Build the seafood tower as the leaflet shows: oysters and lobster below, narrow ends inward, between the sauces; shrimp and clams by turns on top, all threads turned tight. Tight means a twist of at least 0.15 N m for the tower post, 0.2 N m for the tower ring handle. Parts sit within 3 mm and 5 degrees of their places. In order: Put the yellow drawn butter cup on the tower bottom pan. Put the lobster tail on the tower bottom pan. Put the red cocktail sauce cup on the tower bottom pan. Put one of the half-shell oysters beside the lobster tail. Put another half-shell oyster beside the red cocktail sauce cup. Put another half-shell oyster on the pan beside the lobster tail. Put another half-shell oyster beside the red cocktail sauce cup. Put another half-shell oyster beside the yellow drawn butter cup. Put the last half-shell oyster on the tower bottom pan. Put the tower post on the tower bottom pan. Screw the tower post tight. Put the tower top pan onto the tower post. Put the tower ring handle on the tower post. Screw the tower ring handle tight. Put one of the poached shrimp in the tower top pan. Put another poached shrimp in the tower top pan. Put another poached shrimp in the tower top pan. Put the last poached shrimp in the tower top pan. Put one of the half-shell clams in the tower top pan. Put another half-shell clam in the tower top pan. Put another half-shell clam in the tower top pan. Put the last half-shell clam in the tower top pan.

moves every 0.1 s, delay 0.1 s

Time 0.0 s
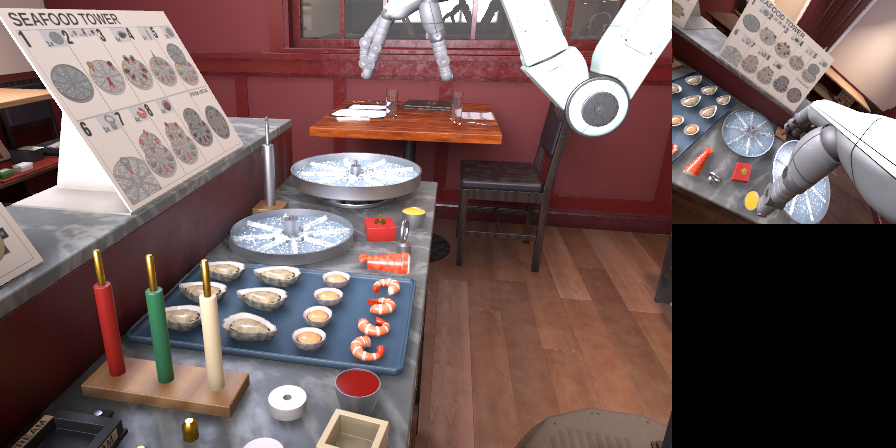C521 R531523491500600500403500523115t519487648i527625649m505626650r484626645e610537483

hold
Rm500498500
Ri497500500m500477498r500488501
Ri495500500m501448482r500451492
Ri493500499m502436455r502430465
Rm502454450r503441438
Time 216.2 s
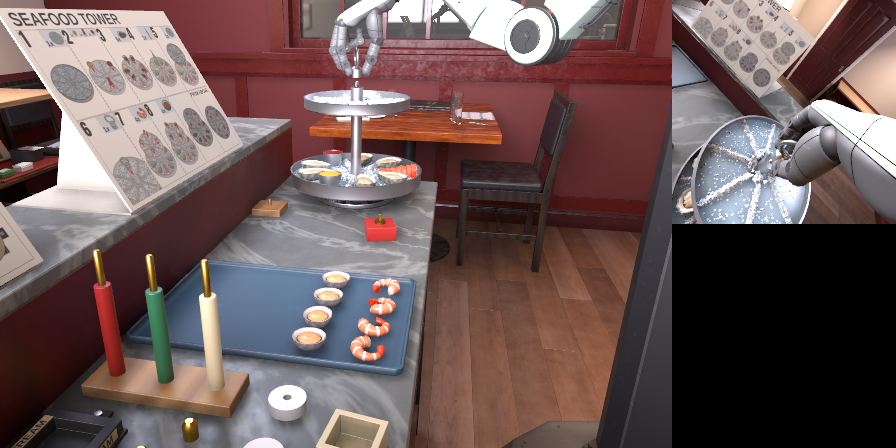C521 R512527555500600500400500495018t520538649i531575650m508576650r486552568e592509504

R501506500
R500504500t501516495i499492497m500490496
hold
hold
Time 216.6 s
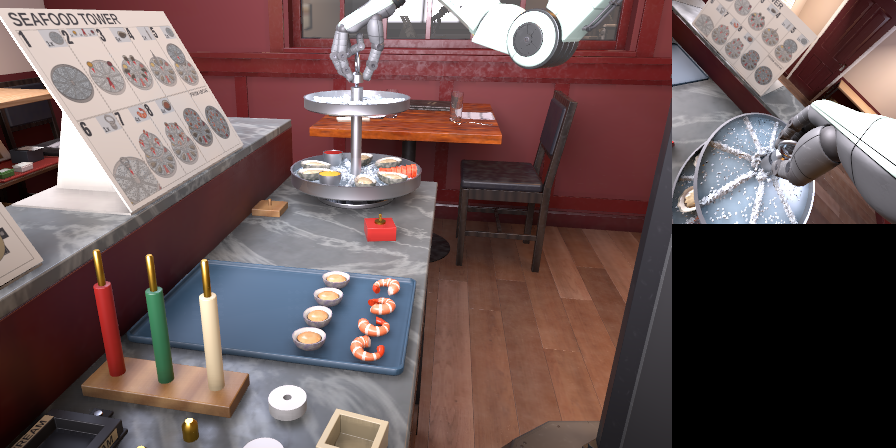C521 R512530555500600500400500495018t520538649i531575650m508576650r486552568e593510503

hold
R501501500
R501502500
R500502500
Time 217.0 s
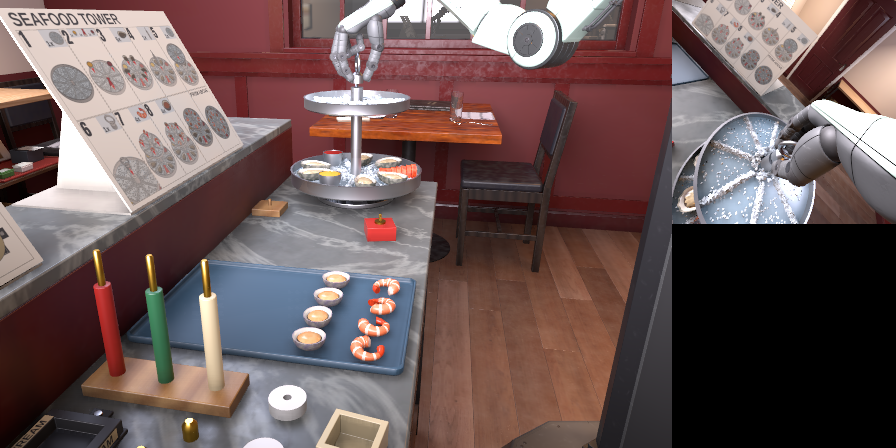C521 R512530555500600500400500495018t520538649i531575649m509576650r486552568e593511503

R500502500500501500500
R500501500500508500500
R500500500500516500500
R500500500500523500500
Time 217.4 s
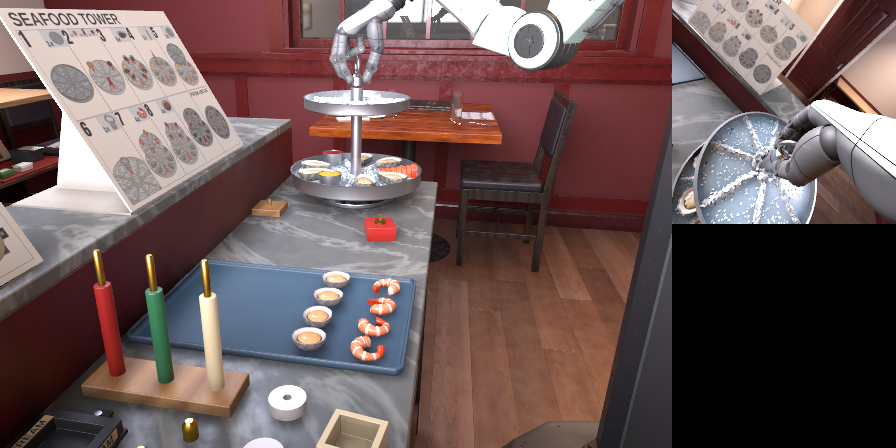C521 R512531555500600500400500500018t520538649i531575649m509576650r486552568e593512502

R500500500500529500500
R500500500500532500500
R499500500500532500500
R500500500500532499500
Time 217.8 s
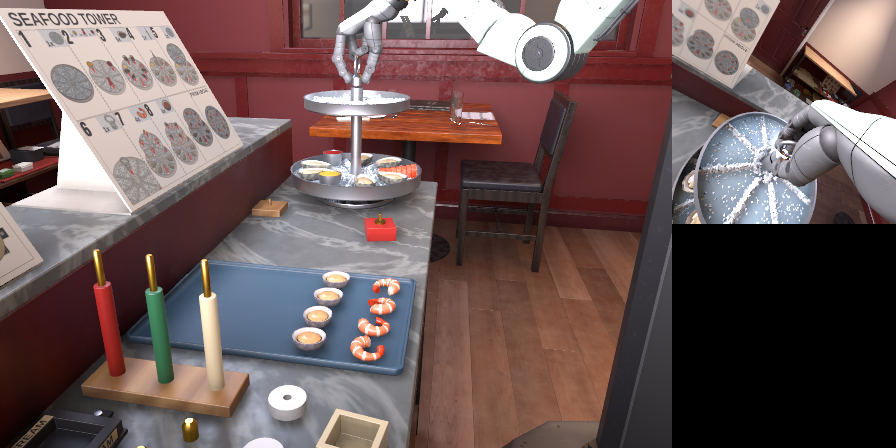C521 R512531554499600499408500540018t520538649i531574649m509576650r486552568e595516494

R500500500501532499500
R500500500501532500500
R500499500500532500500
R500500501500532500500
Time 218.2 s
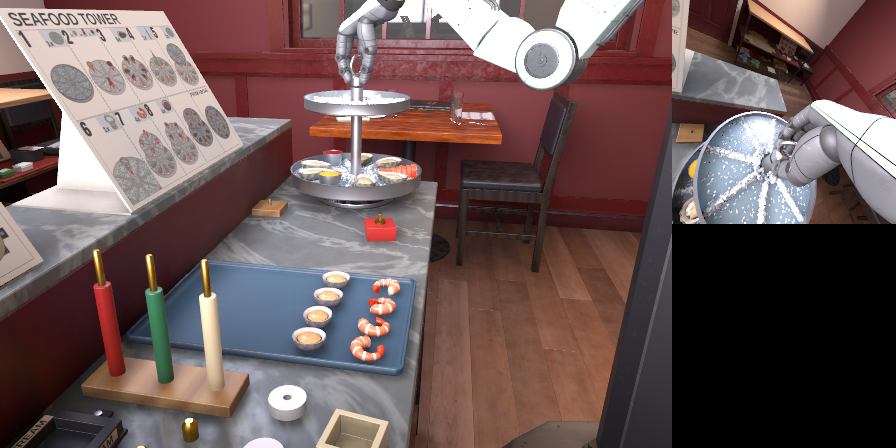C521 R511531554500600500438500579018t520538649i531574649m509576650r486552568e592518488

R500500501501532499500
R500499500500532499500
R500499501500531500500
R500499501501525500500
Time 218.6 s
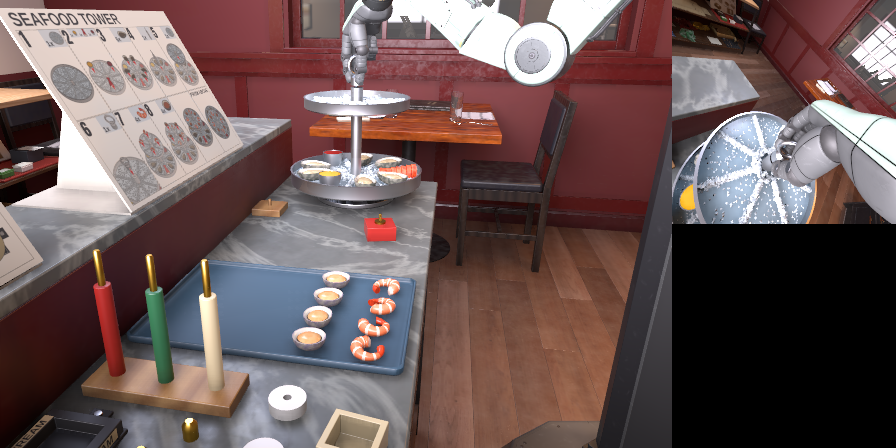C521 R511531554500600500483500598018t520538649i531574649m509576649r486552568e585515485

R500499500500519500500t502513497i499495499m499493497
R501499500500511500500t501505499i500499500m500498499
Rt500499500i500501500m500501500
hold
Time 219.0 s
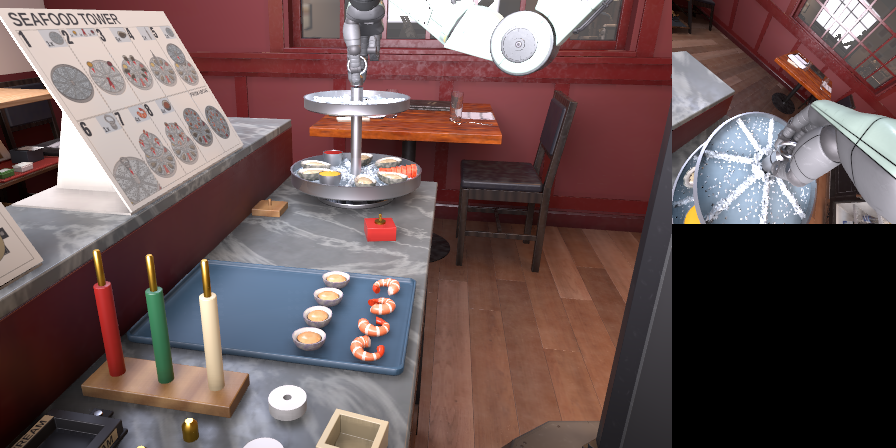C521 R511531554499600500512500599019t520537649i531574650m509576649r486552568e579511485

Ri500501500m500501500
Rt500500499i500501500m500501500
Rt500498500i500503500m500503500
R500500500t500494500i500507500m500505500r500498503
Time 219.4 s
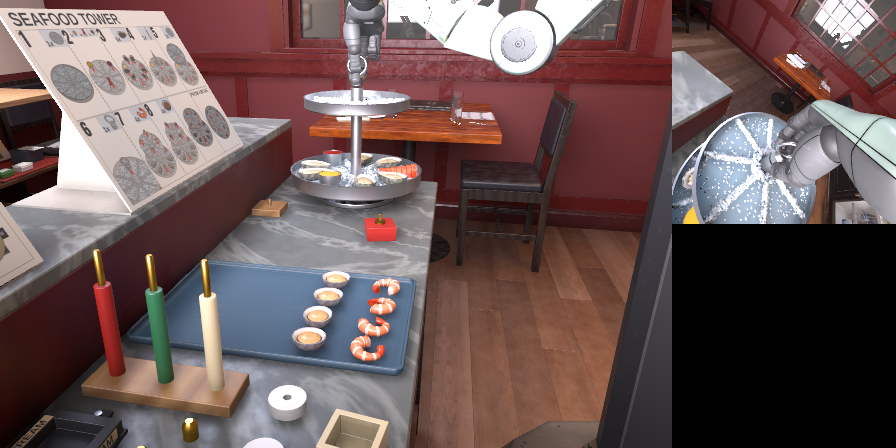C521 R511531554500600500512500599023t520535649i531576650m509578650r486552568e579511485

Rt500493500i500506500r501497507
Rt500496500r501497508
Rt500499500r500499507
Rt500501500m499500500r500499505
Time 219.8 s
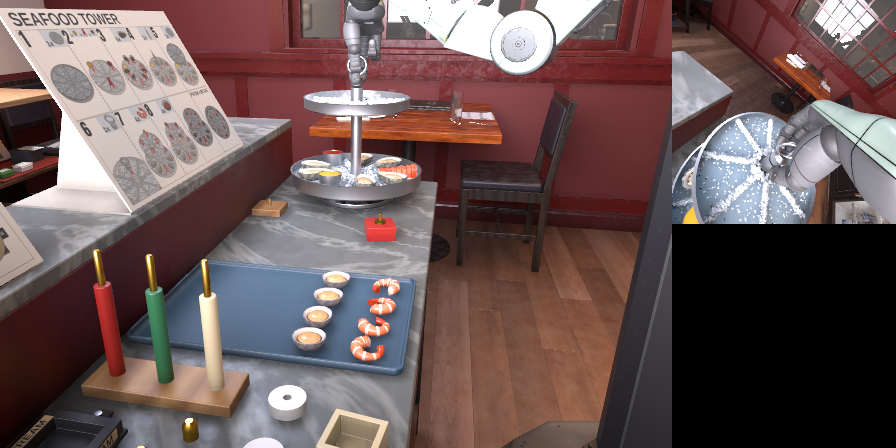C521 R511531555500600500512500599035t520529649i531583650m509582650r487549575e579511485

R500500500t500499500i500502500m499502500
R500499502t500495500i500505500m500506500r500500502
R501497504t500492500i500508500m500509500
R501494505t500490500i500510500m500510500
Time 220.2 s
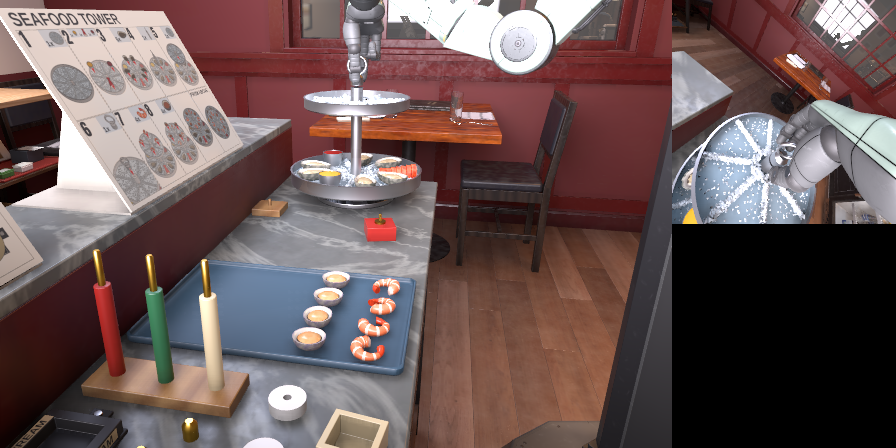C521 R511531555500600500512500599041t520526649i531586650m508586650r486548579e579511485

R501492504t500489500i499511500m500510500
R500491504t500490500i499510500m500509500
R500490504i500506500m500506500
R501490505
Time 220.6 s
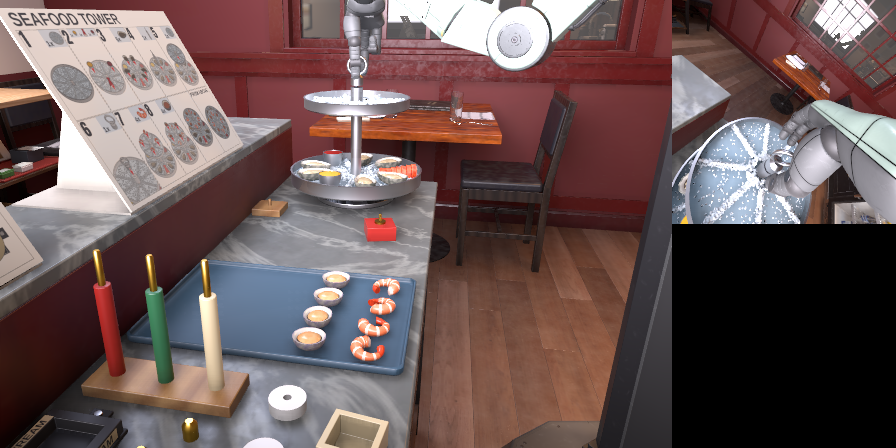C521 R511527557500600500512500599066t519514649i530599650m508599650r486549580e578510487

R501490505
R501490506
R501491507
R501494508
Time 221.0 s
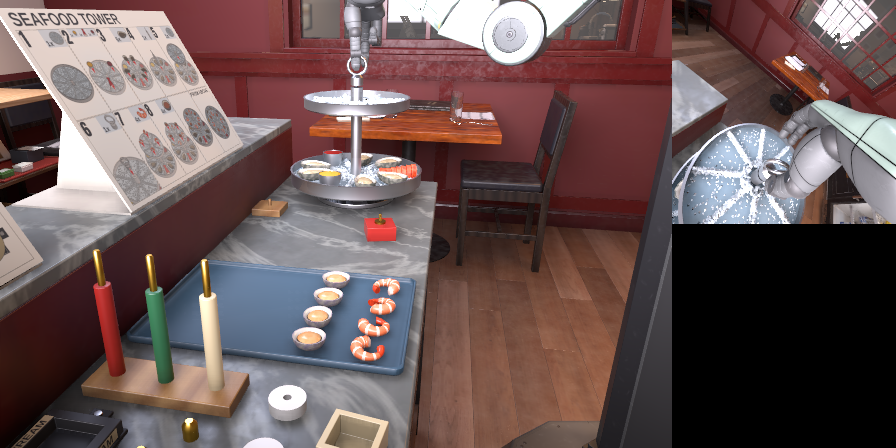C521 R512523560500600500512500599069t519512649i531600650m508600650r486549580e577508489

R501497508
R498498505500498500500
R494499503500497500500
R492500503500495500500
